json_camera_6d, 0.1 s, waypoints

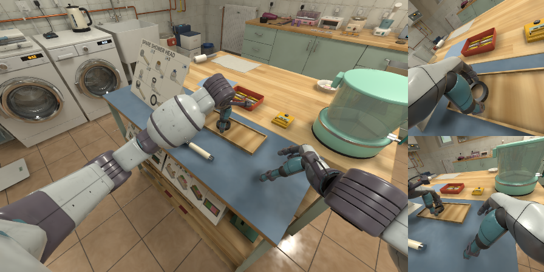R 227 88 530, -48 25 84, 66 -52 54, 75, tips 22 -9 153, 22 118 154, 9 54 93. L 88 -62 760, 0 71 70, -18 69 -70, 65, tips 21 -15 153, 34 -100 155, 9 -101 155. Base. Head 24 44. Camera 514, 0 -71 -70
{"right": {"position": [0.227, 0.088, 0.530], "rotation": [-0.577, -0.813, -0.084, 0.661, -0.524, 0.538], "gripper": 0.075, "thumb": [0.022, -0.009, 0.153], "index": [0.022, 0.118, 0.154], "middle": [0.009, 0.054, 0.093]}, "left": {"position": [0.088, -0.062, 0.760], "rotation": [0.984, 0.128, -0.126, -0.179, 0.691, -0.700], "gripper": 0.065, "thumb": [0.021, -0.015, 0.153], "index": [0.034, -0.100, 0.155], "middle": [0.009, -0.101, 0.155]}, "base": [0.000, 0.000, 0.000], "head": [0.417, 0.775]}

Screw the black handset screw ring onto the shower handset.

{"right": {"position": [0.228, 0.087, 0.530], "rotation": [-0.580, -0.810, -0.089, 0.659, -0.531, 0.533], "gripper": 0.057, "thumb": [0.022, 0.004, 0.153], "index": [0.022, 0.104, 0.154], "middle": [0.008, 0.054, 0.094]}, "left": {"position": [0.088, -0.062, 0.760], "rotation": [0.981, 0.139, -0.138, -0.196, 0.689, -0.698], "gripper": 0.046, "thumb": [0.022, -0.024, 0.153], "index": [0.034, -0.096, 0.155], "middle": [0.009, -0.097, 0.155]}, "base": [0.000, 0.000, 0.000], "head": [0.416, 0.775]}
